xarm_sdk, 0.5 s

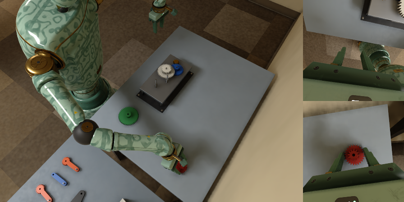R 713 -393 827, 51 -11 -85, -23 -97 -1, 60. L 434 270 986, 0 0 -100, -41 -91 0, 46. Base. Camera 633 -598 1803, -13 45 -88, 97 26 -1
right.set_servo_cartesian([713.0, -392.8, 827.2, -179.3, -31.5, -13.9])
right.set_gripper_position(461)
left.set_servo_cartesian([433.7, 269.7, 985.9, -180.0, 0.2, -24.3])
left.set_gripper_position(356)
base.move(0.0, 0.0, 0.0)

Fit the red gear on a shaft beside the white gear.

right.set_servo_cartesian([712.4, -393.2, 827.0, -179.3, -31.4, -13.3])
right.set_gripper_position(152)
left.set_servo_cartesian([433.9, 269.9, 985.7, -180.0, 0.2, -24.3])
